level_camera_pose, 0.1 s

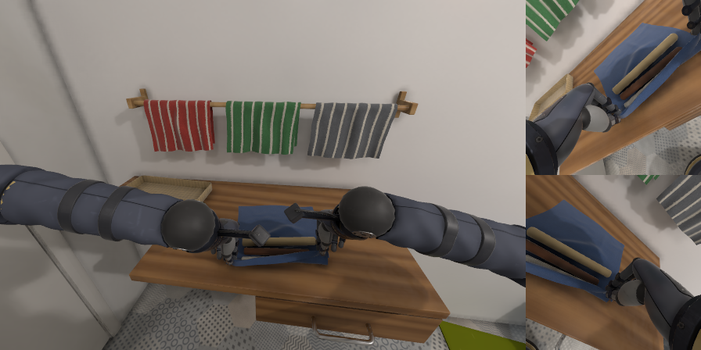R 144 377 334, 0 100 0, 9 0 100, 0, tips 15 40 125, 21 50 126, 5 49 126, -13 47 122, -27 49 109. L -77 393 319, 0 100 0, -14 0 -99, 0, tips 15 -41 125, 22 -52 126, 3 -47 124, -13 -47 121, -27 -49 109. Base. Head 5 28. Camera 1226, 0 47 88, 100 0 0
R536594333500600500509500600000t500500500i500500500m500500500r500500500l500500500 L481598330500600500486500401000t500500500i500500500m500500500r500500500l500500500 B500500500 E500500

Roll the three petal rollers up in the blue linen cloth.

R536594334t503525490i498486494m500494496r500501500 L481596332t505464480i496523489m502506497r500499501
